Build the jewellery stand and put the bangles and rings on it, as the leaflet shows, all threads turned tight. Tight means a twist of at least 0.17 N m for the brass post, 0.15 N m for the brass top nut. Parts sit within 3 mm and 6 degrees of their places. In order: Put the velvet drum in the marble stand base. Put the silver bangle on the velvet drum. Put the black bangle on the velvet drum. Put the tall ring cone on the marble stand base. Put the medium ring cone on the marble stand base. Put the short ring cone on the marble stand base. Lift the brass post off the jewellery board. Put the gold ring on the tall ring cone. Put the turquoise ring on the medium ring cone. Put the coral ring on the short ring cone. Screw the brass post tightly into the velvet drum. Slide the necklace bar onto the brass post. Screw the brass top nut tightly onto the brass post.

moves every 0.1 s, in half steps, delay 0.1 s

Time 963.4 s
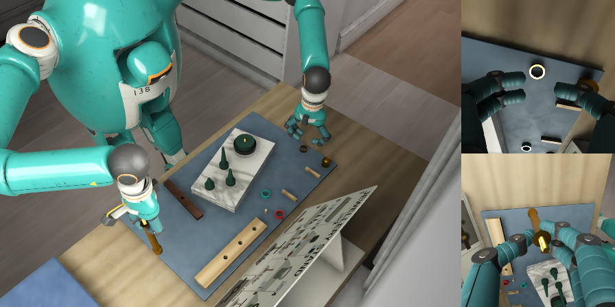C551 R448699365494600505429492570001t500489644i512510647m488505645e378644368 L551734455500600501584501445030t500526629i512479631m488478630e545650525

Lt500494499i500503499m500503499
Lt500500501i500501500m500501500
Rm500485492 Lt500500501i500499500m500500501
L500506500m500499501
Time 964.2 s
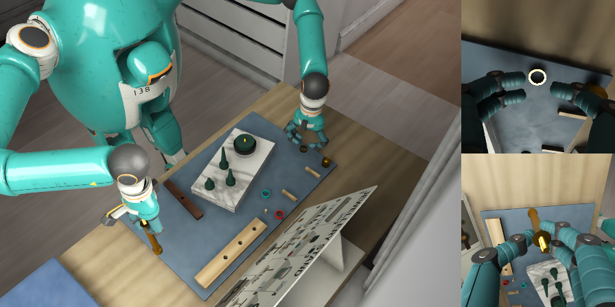C551 R448699365494600505429492570001t500489644i512510647m488505645e378644368 L551739455500600501584501445026t500522630i512478630m488479631e545653524

L500530500
L500520500
hold
hold
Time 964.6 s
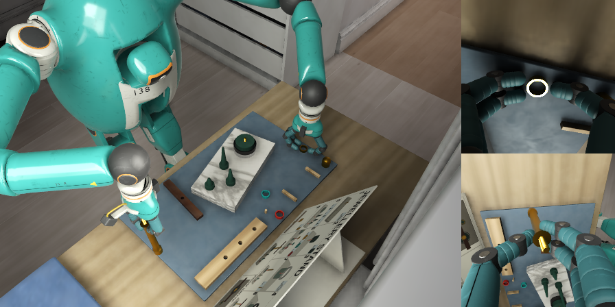C551 R448699365494600505429492570001t500489644i512510647m488505645e378644368 L551745455500600500584500446026t500522630i512478630m488478630e544657523

Rt500527484i500470482 L499502499
L499504499
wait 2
Lt500495500i500505500m500505500
L499504501500502500500
hold
L500502500t500497500i500505500m500504500
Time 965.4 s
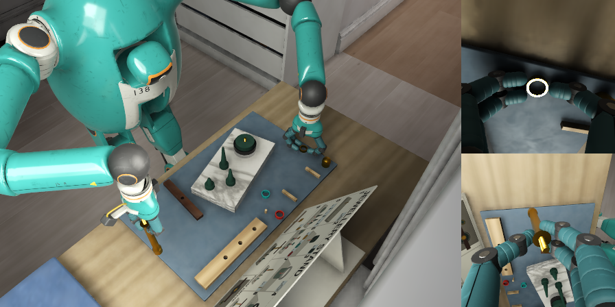C551 R448699365494600505429492570001t500489644i512510647m488505645e378644368 L551745455500600500584500445020t500519629i512482630m488482630e544657523

Lt500502500i500501500m500501500
L499498501t500495497i500505498m500504498
L494482500t500488493i500510495m500509495
L487460495t500483489i500514492m500513492
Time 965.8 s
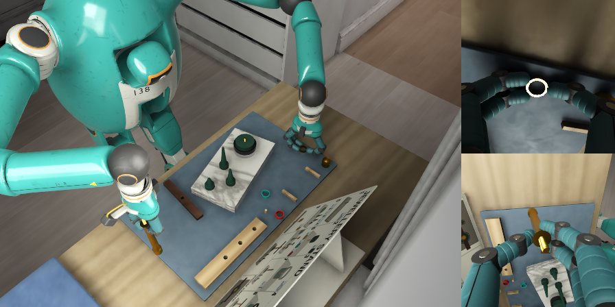C551 R448699365494600505429492570001t500489644i512510647m488505645e378645368 L550745455500600500584500445016t500518629i512483630m488484630e544656524

Rm500486493 L466442488t500485491m500512494
L441438482501500501500t500487493i500515492m500514493e503464489
L419440473t500488496i500515493m500513494
L403444468t500489496i500514493
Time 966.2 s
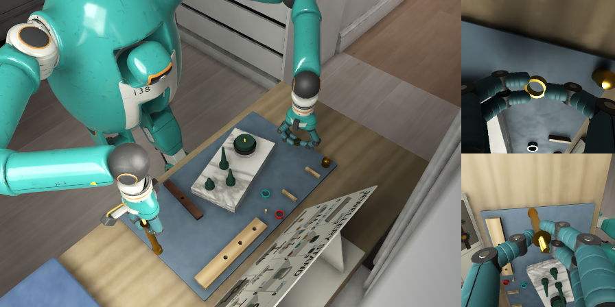C551 R448699365494600505429492570001t500489644i512510647m488505645e378644368 L541732452500600500584500445013t500515626i512483630m488485630e545649521

L396446467t500490496m500512494
L396448467t500491496i500512493m500511494
L395450468t500492497i500511494m500510495
L396450467t500493497m500509495
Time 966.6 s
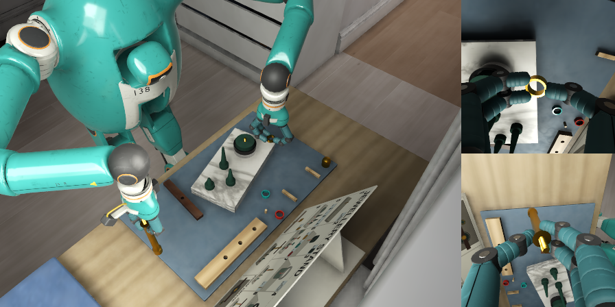C551 R448699365494600505429492570001t500489644i512510647m488505645e378644368 L521722446500600501584500445014t500515627i512483631m488485630e544646514

L399452467500500503500i500510494m500508495e479478434
L405460470t500494498i500510495
L419478476i500509495m500508496
L437498480m500507496
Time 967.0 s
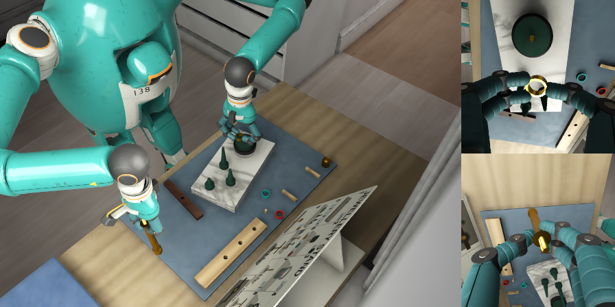C551 R448699365494600505429492570001t500489644i512510647m488505645e378644368 L497711438500600501584501445014t500516628i512484631m488485630e538642498

Ri500469481 L463516488
L485526495
L496520498
Lt500494498
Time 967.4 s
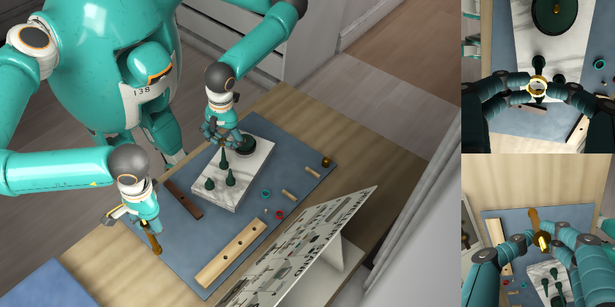C551 R448699365494600505429492570001t500489644i512510647m488505645e378644368 L490714436499600501584501445015t500517629i512484631m488485630e536644494

hold
L501500501
hold
hold
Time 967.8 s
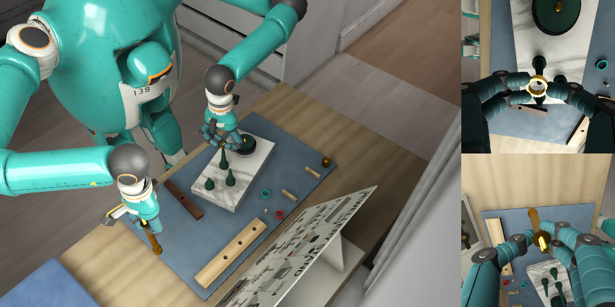C551 R448699365494600505429492570001t500489644i512510647m488505645e378644368 L490715436499600501584501445015t500517629i512484631m488485630e536645494

L502512496505500509500
L502526493510500516500
L502540496508500512500
L501552499
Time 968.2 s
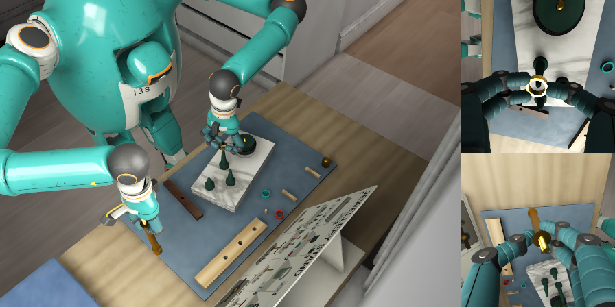C551 R448699365494600505429492570001t500489644i512510647m488505645e378644368 L490719435492600505583509446015t500517629i512484631m488485630e535649493

Rm500487494 L500556500
L500552500
L500542500
L500532500
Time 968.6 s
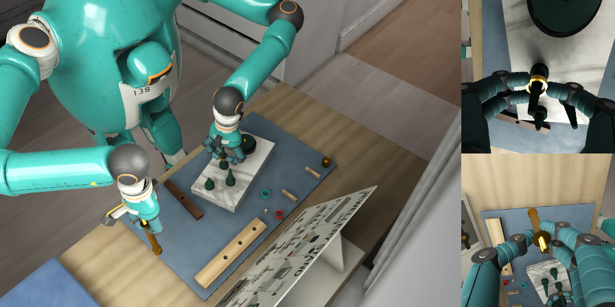C551 R448699365494600505429492570001t500489644i512510647m488505645e378644368 L490730435492599506583510445015t500517629i512484631m488485630e534656493

L500522500
L500516500
L500508500
hold
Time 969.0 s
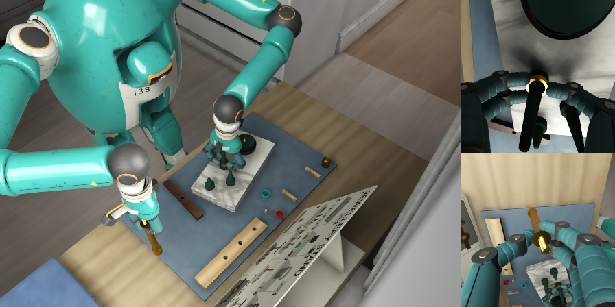C551 R448699365494600505429492570001t500489644i512510647m488505645e378644368 L490734435492599506583510445015t500517629i512484631m488485630e533658493

hold
Lt500497499i500505497m500504498
L500502500500498500500t500500501i500501500m500501500
L500500500t500502500i500499500m500498500
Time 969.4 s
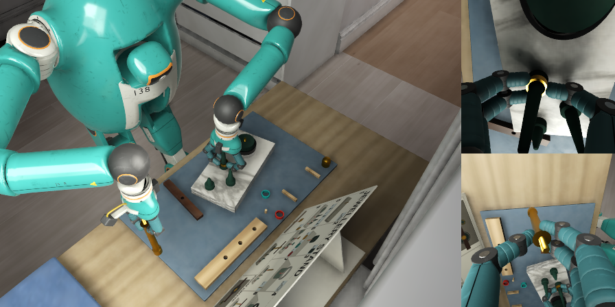C551 R448699365494600505429492570001t500489644i512510647m488505645e378645368 L490734435492600506584510446015t500517628i512483631m488485630e533658493

L501496501t500503500i500497500m500497500
L501480501t500504501i500496500m500496500
Ri500468480 L500456500t500503501
L500432500500502500500t500502500m500497500
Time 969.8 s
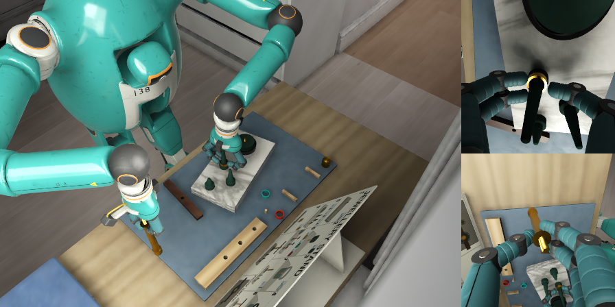C551 R448699365494600505429492570001t500489644i512510647m488505645e378644368 L490730435492600506584510446023t500520629i512480631m488481631e534655493

L501418499500510500500t500502500
L513416490499538499500m500498500
L529430478497566497500
L548470463497578497500
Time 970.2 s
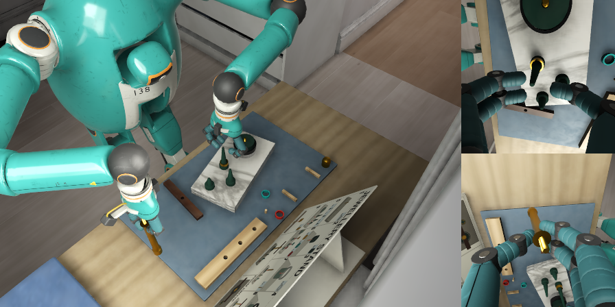C551 R448699365494600505429492570001t500489644i512510647m488505645e378644368 L493713433495600506566508425026t500522629i512479631m488479631e535645492

L562510452497582497500
L568534452497582497500
L566542453494582497500
L563548456493582498500
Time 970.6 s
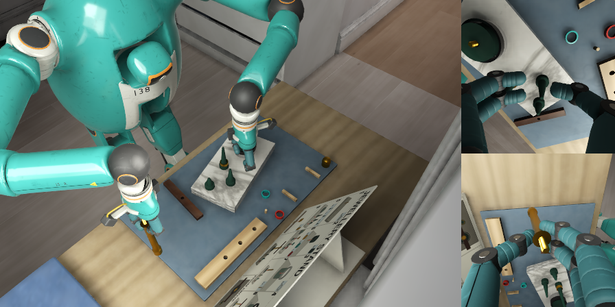C551 R448699365494600505429492570001t500489644i512510647m488505645e378645368 L507718422500600505511505401026t500522629i512479631m488479631e532648489

L559552460494580500500
L546552467494572500500
L533552477494560500500
L520542486496536498500
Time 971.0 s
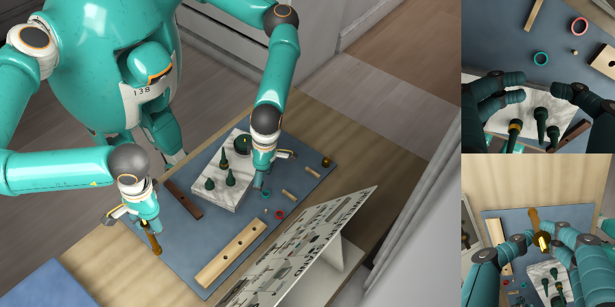C551 R448699365494600505429492570001t500489644i512510647m488505645e378644368 L517728415500600502464502407026t500522629i512479631m488479631e530652486

L507532496499514499500
L501516499
hold
hold
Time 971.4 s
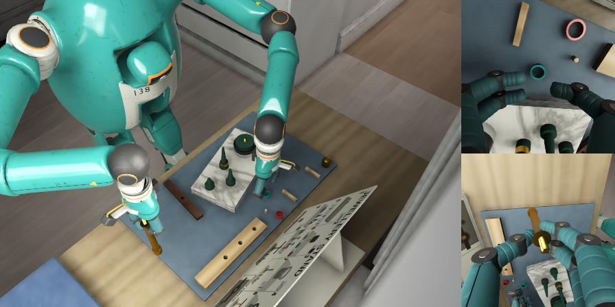C551 R448699365494600505429492570001t500489644i512510647m488505645e378644368 L519734414501600501453501412026t500522629i512479631m488479631e529656485

L500500500
L500502500
L500516500499502501500
Ri500468479m500488494 L499530501
L500540503
L500540500
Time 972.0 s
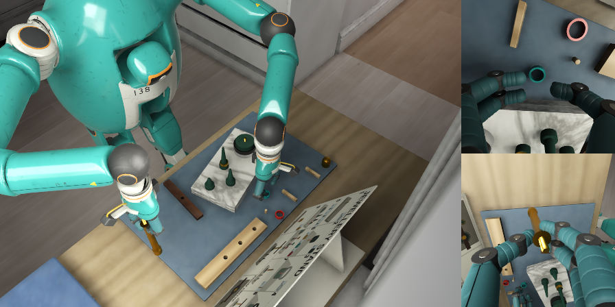C551 R448699365494600505429492570001t500489644i512510647m488505645e378645368 L519738414500600500453500412026t500522629i512479631m488479631e528660485

Rt500528483i500474487m500481489 L500534500
L499526501
hold
hold
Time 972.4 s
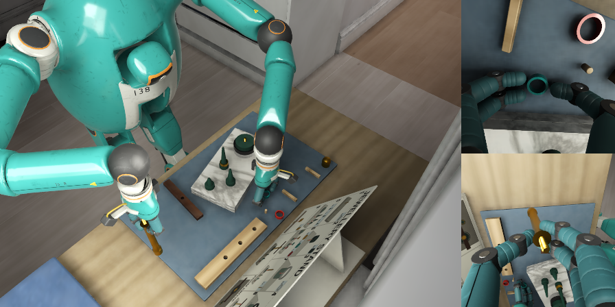C551 R448699365494600505429492570001t500489644i512510647m488504645e378644368 L518745414500600500453500412026t500522629i512479631m488479631e526663484

hold
L501502499t500495501i500505500m500505500
Ri500473485m500482489 L501502499500502500500
L500500500t500495500i500505500m500505500
L499496501t500497500i500504500m500504500
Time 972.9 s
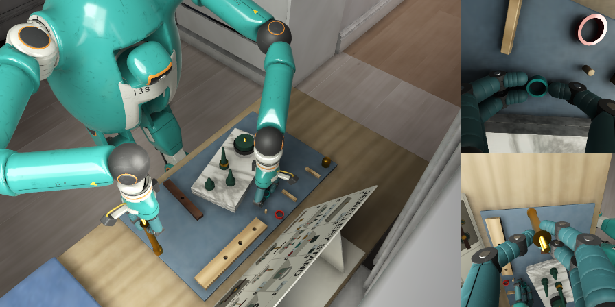C551 R448699365494600505429492570001t500490644i512510647m488504645e378644368 L519745414500600500452500412019t500519630i512482631m488482631e526663484

L497476503t500498498i500503499m500502499
L489452503t500491494i500508495m500508496
L470430506500504500500t500485489i500513492m500513492
L449418513500506500500t500486491m500512493
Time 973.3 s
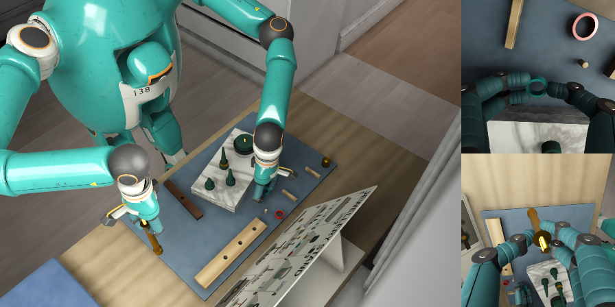C551 R448699365494600505429492570001t500489644i512510647m488504645e378644368 L517738415500600500452500413016t500517628i512484630m488484630e529657486

L432412518500506500500t500486492i500514493m500513493
L423420521501506501500t500487493i500513494m500513494
L425440520501506501500t500488493i500512494m500512494
L436464517500506500500t500489494m500511495e496474490
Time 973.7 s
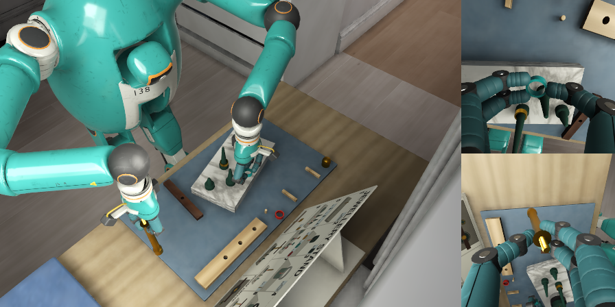C551 R448699365494600505429492570001t500489644i512510647m488504645e378644368 L504722418501600499448500415015t500517629i512484631m488484630e531650486

L457496510t500490495i500510495m500509495
L482518504t500491495
L494520503501500501500t500492496i500509496m500508496
hold
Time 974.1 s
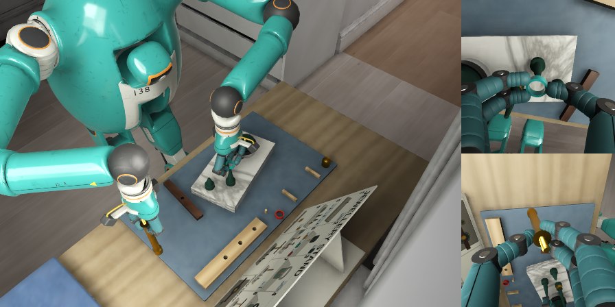C551 R448699365494600505429492570001t500489644i512510647m488504645e378645368 L494719421501600499446500416015t500517629i512484631m488484631e530647485

Lt500493496i500508496m500507496
hold
Lt500493497
hold
L501502499
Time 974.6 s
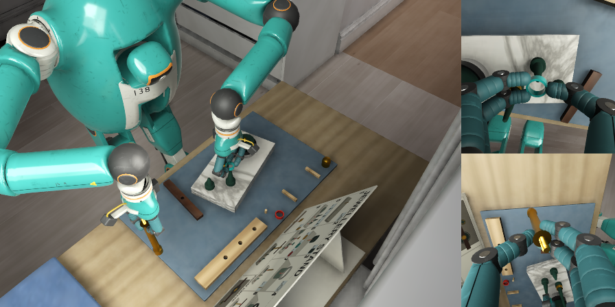C551 R448699365494600505429492570001t500489644i512510647m488504645e378644368 L494720421500600500446500416016t500517629i512484631m488484630e530648485

L500512497507500496500
L499524499513500493500
Ri500472484m500483490 L499534499510500496500
L501542499
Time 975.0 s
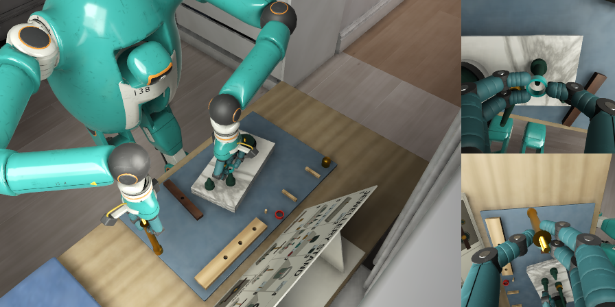C551 R448699365494600505429492570001t500489644i512510647m488504645e378644368 L494723421503600505446505416016t500517629i512484631m488484630e527649482

L503544500
L500540500499500499500
L500530500
L499520501
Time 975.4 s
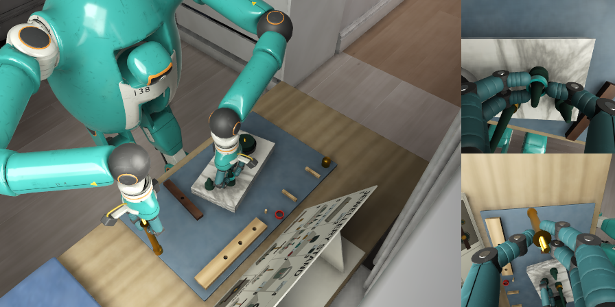C551 R448699365494600505429492570001t500489644i512510647m488504645e378645368 L494733421504600506446507416016t500517629i512484631m488484630e525655481

L500510500
L500502500
hold
hold
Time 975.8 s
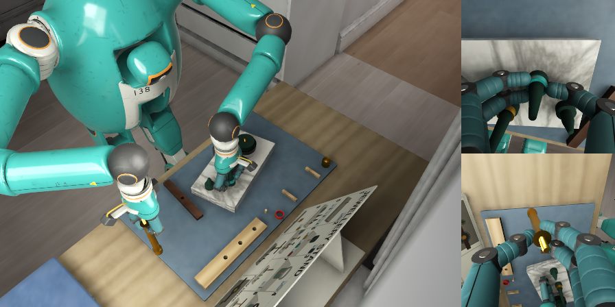C551 R448699365494600505429492570001t500489644i512510647m488504645e378644368 L494734421504600506446507416016t500517629i512484631m488484630e525656481

Lt500494497i500507496m500506497
L500502500500498500500t500498499i500502499m500502499
L500500500t500501500i500499500m500499500
L500494500t500502500i500498500m500498500
L501474499t500504500i500496500m500496500
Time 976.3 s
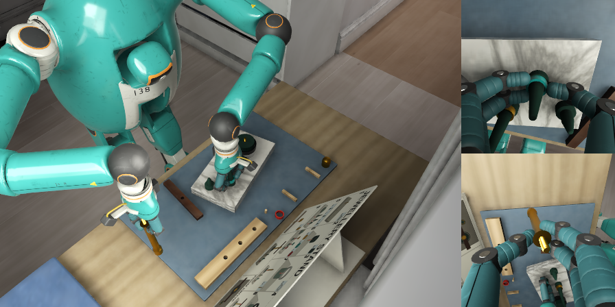C551 R448699365494600505429492570001t500489644i512510647m488504645e378645368 L494734421504600506446507416018t500518629i512483631m488483631e525655481

L504452496500498500500t500504500i500496500m500496500
L523434484500490500500m500496500
L549432467497480500500
L575456448494474500500
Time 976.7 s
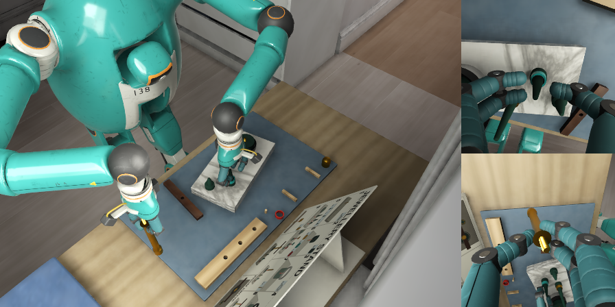C551 R448699365494600505429492570001t500489644i512510647m488504645e378644368 L500721416503600505453506412026t500522629i512479631m488479631e526648481

L593490436493468498500
L598514432493466498500
L591526436493468498500
L569544451494474497500
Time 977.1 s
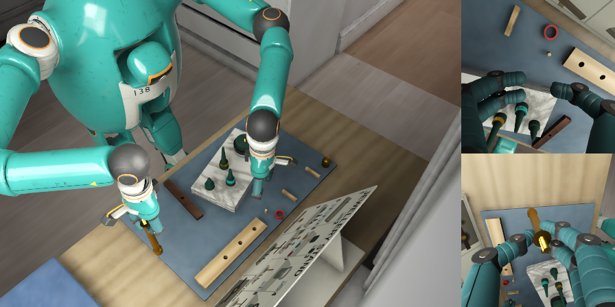C551 R448699365494600505429492570001t500489644i512510647m488504645e378645368 L520722402503600502476502403026t500522629i512479631m488478631e520651474

L547556466494478497500
L526552481496486496500
Rm500484491 L510542493
L501524499
